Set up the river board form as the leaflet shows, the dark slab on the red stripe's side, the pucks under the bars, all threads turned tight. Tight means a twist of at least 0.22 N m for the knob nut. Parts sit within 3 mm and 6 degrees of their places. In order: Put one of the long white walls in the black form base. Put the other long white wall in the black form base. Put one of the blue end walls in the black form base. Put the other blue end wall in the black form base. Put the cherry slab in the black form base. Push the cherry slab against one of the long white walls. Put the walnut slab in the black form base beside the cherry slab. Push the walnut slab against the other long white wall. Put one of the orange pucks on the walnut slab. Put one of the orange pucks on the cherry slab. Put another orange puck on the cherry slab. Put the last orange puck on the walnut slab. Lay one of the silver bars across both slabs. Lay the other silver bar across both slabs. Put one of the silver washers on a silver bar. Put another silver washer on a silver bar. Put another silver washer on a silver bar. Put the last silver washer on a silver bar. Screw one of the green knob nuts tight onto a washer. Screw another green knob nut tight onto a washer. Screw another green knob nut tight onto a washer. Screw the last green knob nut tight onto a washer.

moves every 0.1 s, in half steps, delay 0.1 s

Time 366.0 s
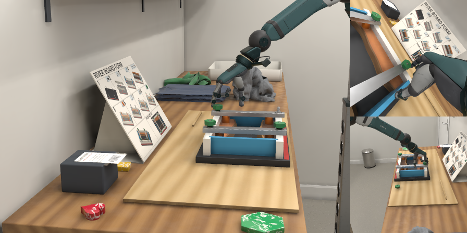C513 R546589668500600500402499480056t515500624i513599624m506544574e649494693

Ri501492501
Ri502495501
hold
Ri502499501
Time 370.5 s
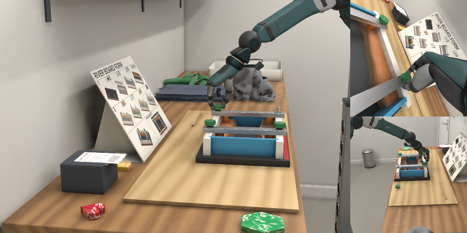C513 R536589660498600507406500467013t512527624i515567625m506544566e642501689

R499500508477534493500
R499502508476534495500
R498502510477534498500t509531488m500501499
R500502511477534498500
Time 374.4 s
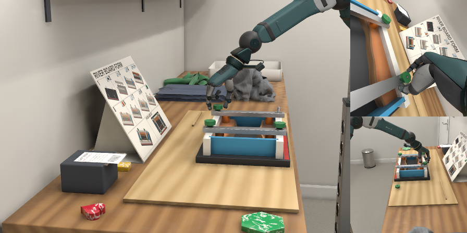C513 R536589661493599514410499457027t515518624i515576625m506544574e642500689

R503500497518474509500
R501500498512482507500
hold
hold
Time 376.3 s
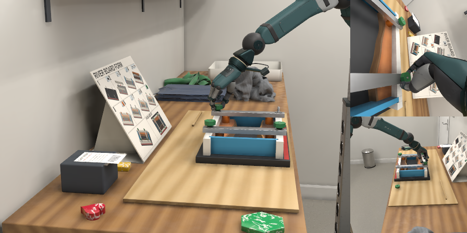C513 R536589660483596524419500441014t514526624i516566625m507544571e643499688

R500500504481530488500m500500497
R500500504478532490500m500500497
R500500504478532490500
R500500504480530490500t509529489m500500497
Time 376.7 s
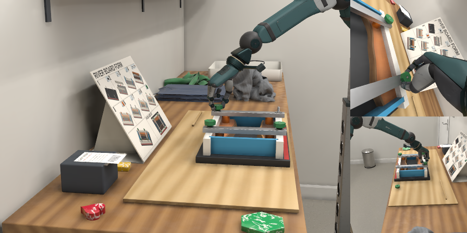C513 R536589661494599512409499460013t511527624i519567625m507544567e642500689

R500500506479530492500
R500500506479532494500t513529489m500500497
R502500507479532494500
R502500507481530495500t516529489m500501498
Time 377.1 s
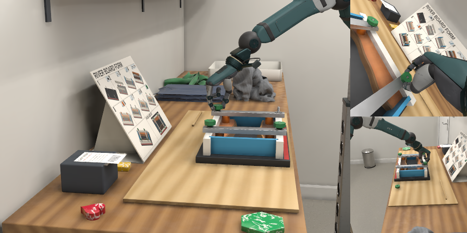C513 R536589660500600497402499481013t507528623i520567626m507544564e642500690

R500500506486520497500
Rt519528489i500470487
Rt521528489
hold
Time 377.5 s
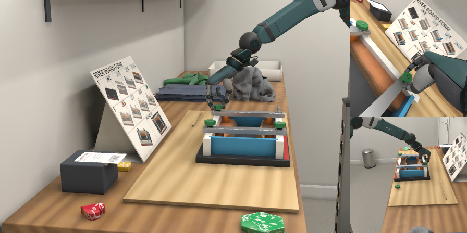C513 R536589660501599489400500491013t505528623i519567626m507545563e642500690

Rt515523493i501475491
Rt506508499i501492498
Rt499500500i501501500
Rt500497500i501503500
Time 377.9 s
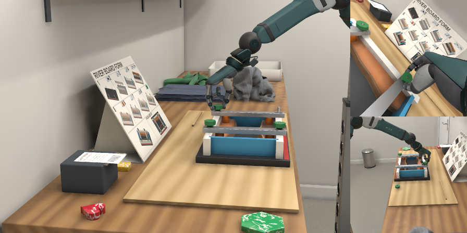C513 R536589660501599489400500491014t506527623i519568626m507545563e642500690

Rt500495500i501504500
Rt505489501i498509500m500499505
Rt507492501i498509500m500499506
Rt507495501i496504499m500500506
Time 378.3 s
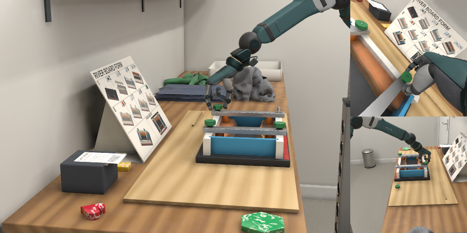C513 R536589661501599489400500492025t508520623i519575626m507544565e642500690

R502494501t505499501i497499500m500500506
R504474501m500500505
R510454506t502501500m500499504
R533440519502500501500i500499500
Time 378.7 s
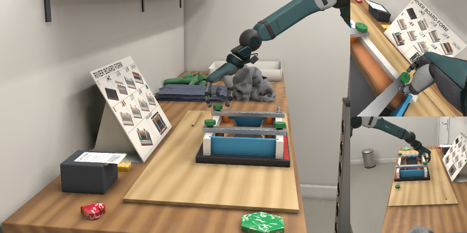C513 R537586661501599489400500492028t514517624i515576626m507544572e643499690

R559438536504498500500m500500501
R584458549506498500500
R600484558506500500500
R607498562
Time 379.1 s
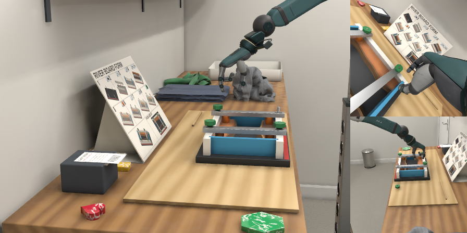C513 R551575670500600492400499491026t515518624i515575626m507543574e656489695

R608500565507500498500
R609500563507500498500
R608502565507502498500
R606514564507504498500
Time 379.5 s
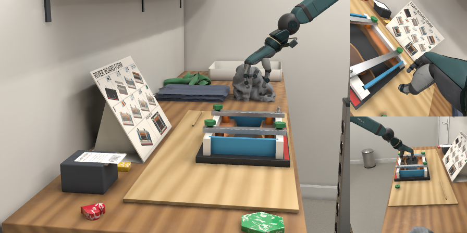C513 R574575683499600496400499492027t515518624i515575626m506544574e677481700

R597528559505504498500
R571556544505504498500
R542580529
R518586515
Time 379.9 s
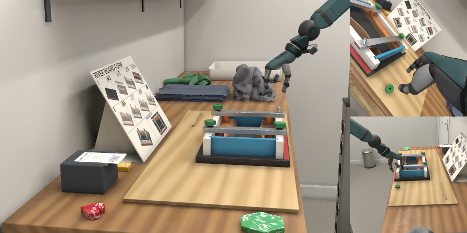C513 R592584693499600499400499495027t515518624i515575626m506544574e692478703

R506578507501500498500
R503566503
R501550503
R499528502
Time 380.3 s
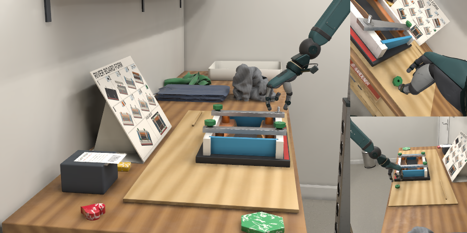C513 R594599695500600500400500496027t515518624i515575626m506544574e681480702

hold
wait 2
R500500500
hold
R500512500t501498501i500502500
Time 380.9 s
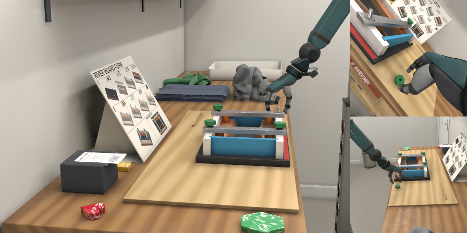C513 R593602695500600500400500496027t515518624i515575626m506544574e677480702

R497532501
R497540501
R500536500
R500524500
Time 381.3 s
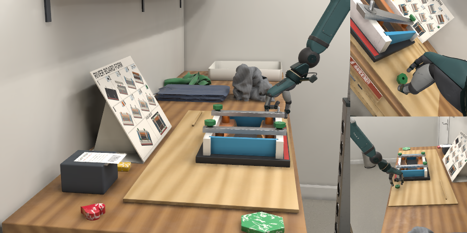C513 R593607695500600500400500496029t515516625i515577626m506544574e672482702

R500512500500502500500
hold
R500500500500500500500
hold
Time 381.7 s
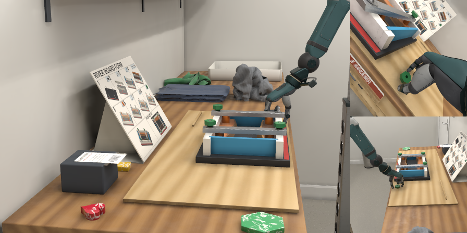C513 R593610695500600500400500496029t515516625i515577626m506544574e668483702

Rt500507500i500494500
hold
Rt500507499i500494499
Rt500507499i500494499
Ri500495500
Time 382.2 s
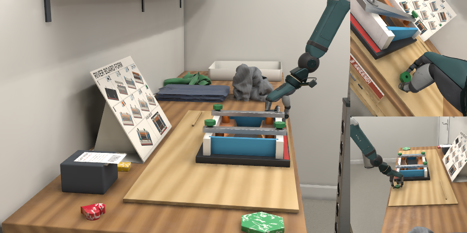C513 R593610695500600500400500496020t516522625i515572626m507544574e668483702

Rt499500500i500500501
Rt500504499i501496499m500500499
Rt500509498i501490498m500500497
Rt501512497i501488497
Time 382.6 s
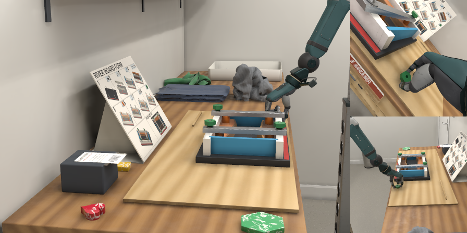C513 R593610695500600500400500496018t515524624i515570626m507544574e669483702

Rm500500497
R500488500t501514497i501487497m500500497
R500466500t501513497m500500497
R501444498i502487497m500500497
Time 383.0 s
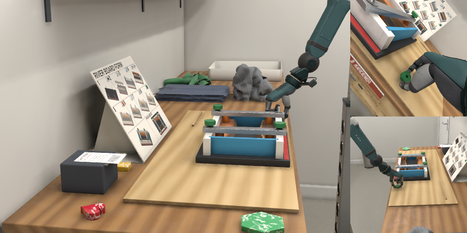C513 R593610695500600500400500496016t515526624i515569625m507544570e669483702

R500424494500498500500
R496420481500496500500m500500497
R494428466500492500500
R489442444501486498500m500500497
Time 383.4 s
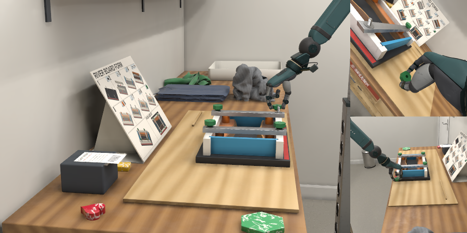C513 R593595693500600500400500495016t515526624i515569625m507544567e683479702

R484454423501480498500
R482464407500478500500
R481472399500476500500m500501499
R483476399500478500500
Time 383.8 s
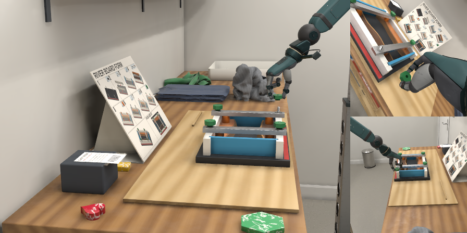C513 R590584679500600500402500481016t516526624i515569625m507544564e687479701

R484480406498480499500
R488488418498484499500
R489494427497486501500
R492506441497490501500
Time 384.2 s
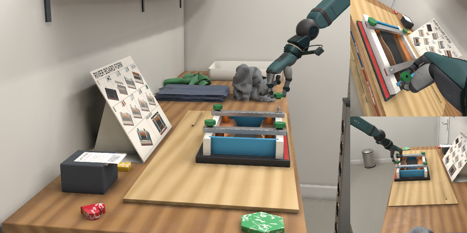C513 R586580660501600501406501467016t516526624i515569625m507545563e682480697

R496516460500494500500
R498518478500496500500
hold
hold
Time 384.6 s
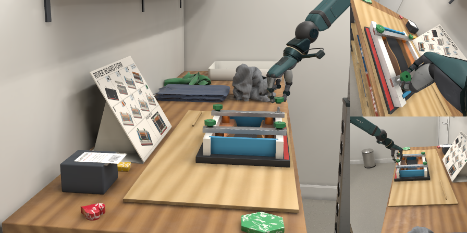C513 R585582652500600500408501461016t516526624i515569625m507545563e678481694

hold
R501500498
R501500498499500502500
R502502501496502505500
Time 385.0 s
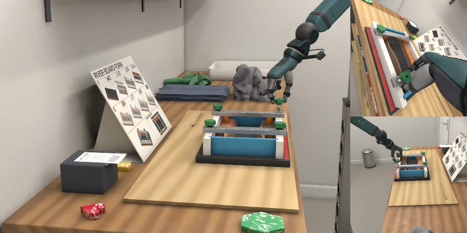C513 R585583651500600500408500461016t516526624i515569625m507545563e678481694

R502504501496502505500
R500506500
R500510500
R500510500
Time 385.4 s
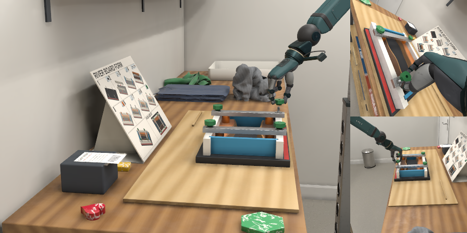C513 R585583651498600498408497462016t516526624i515569625m507545563e678481694

R500508500
R500508500
R500512500
R500514500
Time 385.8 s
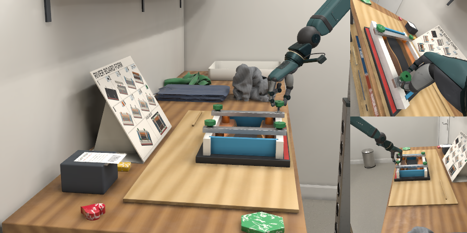C513 R585585651497600498408497462016t516526624i515569625m507545563e677481694

R500512500
R500508500
R500506500t501510498i501489497
R500504500t501506499i501493498
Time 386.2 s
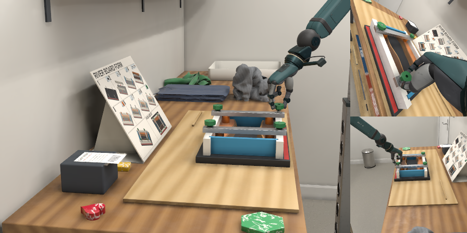C513 R585587651498600498407497462016t515526624i515568625m507545563e676481693

Rt501505500i501495499
Rt501505499i501495499m500500501
hold
R504500500t500503499i500497499
R510500502t500499500i500499500m500500499
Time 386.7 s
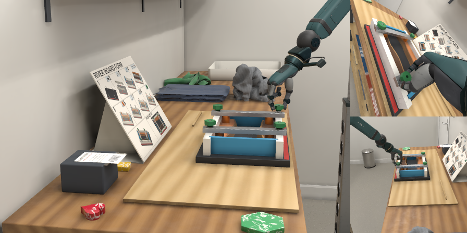C513 R585588651498600498407497462016t515525624i515569625m507545564e675482693

R513498505501500498500t500497500i500502500m500500499
R515500506t500494500i500502500
R517500506501498498500t500488500i501507499m500499503
R517500506503498499500t500478500i501518499m500500506
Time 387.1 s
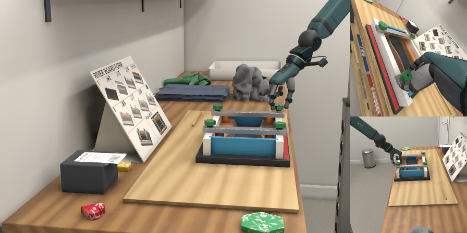C513 R587588652498600498407498462022t515523624i515576626m507545563e677481694

R517500506t500480500i501520499m500500506
R517500506501500498500i501518499m500500506
R513500511501502498500i500503500m500499505
R508500524501504498500i500495501m500499504
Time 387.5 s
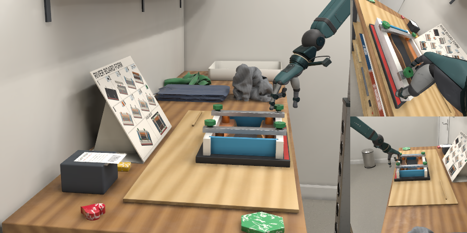C513 R590588653499600499408499461054t515502624i515599625m507544570e679480695

R512500530500506500500
R523500528i499494501
R533500519i500493501
R539500504501498498500i501490501
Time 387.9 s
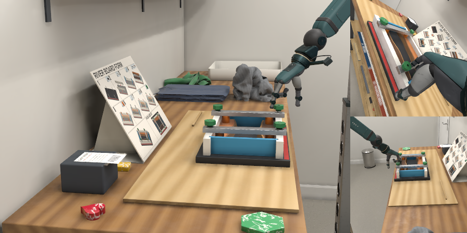C513 R593588658499600499407499464057t515500624i514601624m507543573e683479697

R535500488501494498500i503489502m500500501
R526502471502490501500i505491501
R508502462502488501500
R492502460i503502500
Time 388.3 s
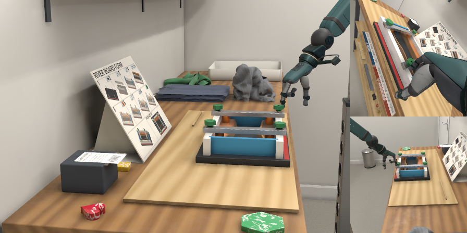C513 R600588658499600499408499462050t515500624i514587626m507543574e687479698

R480500469500496500500i502504500
R470500478i500508500
R464500493500502500500i499510500
R464500510500506500500i499511499
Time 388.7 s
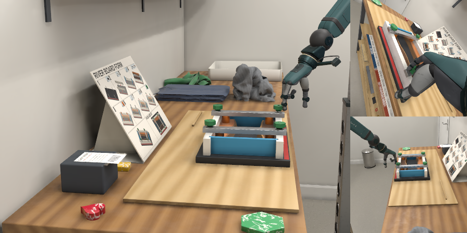C513 R597588651499600500409499458049t515500624i518585626m507543574e683479696

R475500527500508500500i499509499
R488500536500510500500
R505500536500508500500i498501500
R523500530500506500500i497497500
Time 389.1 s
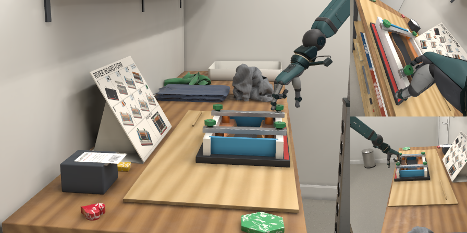C513 R591588655500600500407500462056t515500624i518599625m507543574e680480696

R533500521500502500500i497493501
R538500506500498500500i498489502
R537500488500494500500i501488502
R528500472500490500500i504488502
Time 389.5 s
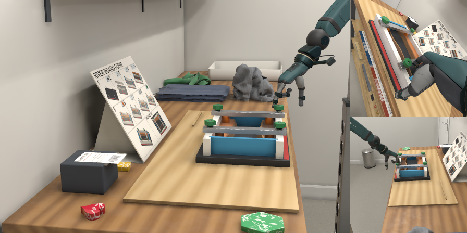C513 R597588660500600499407499464057t515500624i511601623m507543574e686479698

R515502456502488501500i505491502
R495502451502488501500
R479500464i503502501
R468500477i501507500
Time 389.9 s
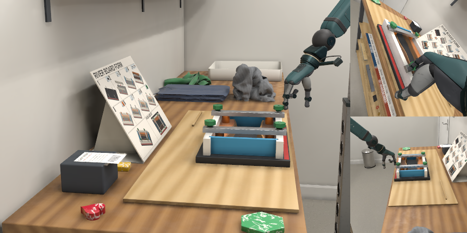C513 R599588654499600500409499459048t515500624i515584626m507543574e686479697

R463500490500502500500i500511499
R465500508500506500500i499512499
R475500527500508500500i499511498
R488500538500510500500i497506498
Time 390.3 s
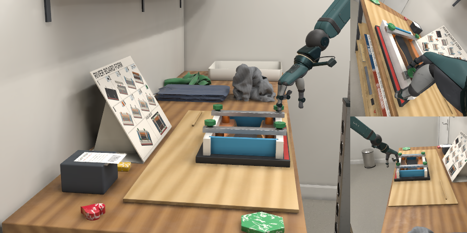C513 R593588652499600500409499459052t515500624i519592626m507543574e681480695

R505500538500508500500i496501499
R522500532500506500500i497497500
R531500518500502500500i498495501
R536500505500498500500i499492502
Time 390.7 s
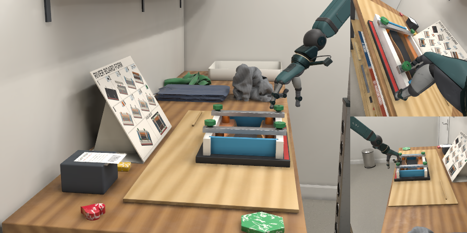C513 R593588658499600500407499464058t515500624i515602623m507543574e683479697

R537500488500494500500i501489503
R528500472500490500500i504489503
R515502456503488499500i505490502
R496504449503488499500i505497501
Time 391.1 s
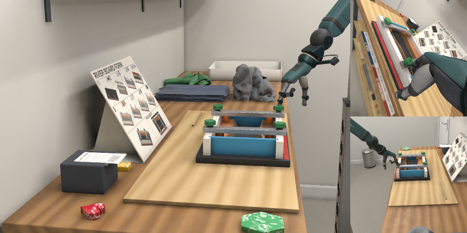C513 R599588659499600499407499463052t515500624i512591625m507543574e687479699

R478500462i503503500
R468500477i501507500
R471500487i500511499
R482500495i499512499
